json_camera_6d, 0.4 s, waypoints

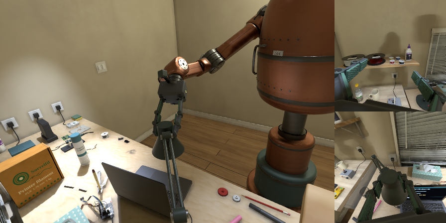R -5 57 558, -17 85 -50, -96 -2 29, 49. L 520 -134 119, -67 44 -60, -65 6 76, 138. Camera 1430, -11 -90 -42
{"right": {"position": [-0.005, 0.057, 0.558], "rotation": [-0.237, -0.527, -0.816, -0.957, -0.017, 0.288], "gripper": 0.049}, "left": {"position": [0.520, -0.134, 0.119], "rotation": [-0.366, -0.898, -0.245, -0.647, 0.055, 0.761], "gripper": 0.138}}

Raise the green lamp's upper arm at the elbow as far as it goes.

{"right": {"position": [-0.004, 0.094, 0.656], "rotation": [-0.222, -0.473, -0.852, -0.958, -0.055, 0.280], "gripper": 0.040}, "left": {"position": [0.520, -0.134, 0.119], "rotation": [-0.365, -0.898, -0.245, -0.647, 0.056, 0.760], "gripper": 0.138}}
